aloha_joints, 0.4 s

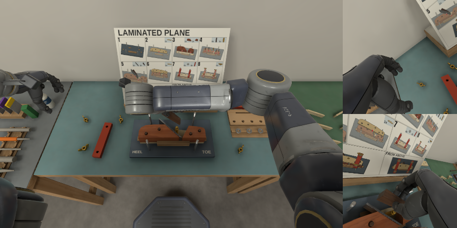R joints -1 73 -90 91 42 -116 125, 442 8 154, 3 -3 -100, 76 -65 4, 9, tips 14 34 124, 24 58 125, 6 57 125, -10 42 56, -22 42 51. L joints 89 66 -70 113 64 -81 14, 430 378 242, 0 0 -100, -100 0 0, 67, tips 15 -6 125, 24 -88 125, 7 -88 126, -10 -41 66, -22 -39 60. Torso joints 679. Base. Head 0 57. Camera 103 2 666, 54 0 -84, 0 -100 0
[1.561, 1.145, -1.218, 1.981, 1.113, -1.414, 0.247, 0.70, 0.015, -0.006, 0.125, 0.024, -0.088, 0.125, 0.007, -0.088, 0.126, -0.010, -0.041, 0.066, -0.022, -0.039, 0.060, -0.017, 1.272, -1.571, 1.587, 0.729, -2.017, 2.184, 0.09, 0.014, 0.034, 0.124, 0.024, 0.058, 0.125, 0.006, 0.057, 0.125, -0.010, 0.042, 0.056, -0.022, 0.042, 0.051, 0.679, 0.000, 0.000, 0.000, 0.002, 0.999]

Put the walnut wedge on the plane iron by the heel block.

[1.562, 1.142, -1.221, 1.983, 1.110, -1.412, 0.248, 0.70, 0.015, -0.005, 0.125, 0.024, -0.088, 0.125, 0.006, -0.088, 0.126, -0.010, -0.041, 0.066, -0.021, -0.039, 0.059, -0.114, 1.312, -1.626, 1.406, 0.837, -1.968, 2.319, 0.00, 0.015, 0.044, 0.121, 0.023, 0.053, 0.123, 0.006, 0.051, 0.122, -0.010, 0.042, 0.056, -0.022, 0.042, 0.051, 0.680, 0.000, 0.000, 0.000, 0.002, 0.999]
